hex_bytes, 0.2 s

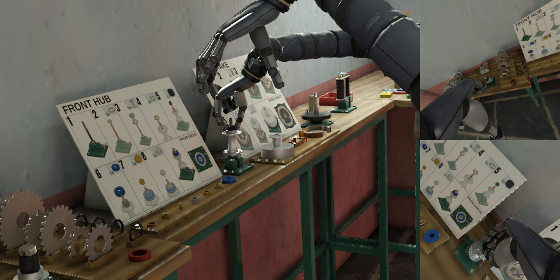R 32 375 1837, -1 100 0, -97 0 24, 14, tips 10 34 123, 24 62 125, 6 63 125, -10 41 57, -21 41 52. L 41 164 1133, 0 100 0, 99 0 -13, 96, tips 15 12 123, 21 -106 124, 4 -106 125, -13 -107 122, -28 -104 102. Base. Camera 1353, -2 22 98, 100 7 0

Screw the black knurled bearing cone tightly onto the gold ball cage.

8008008007FA7EC9B3FFF8138028048008008008008008007F48097FE800800800800800800800800800000800800800800800800800800800800800800800800800800800800
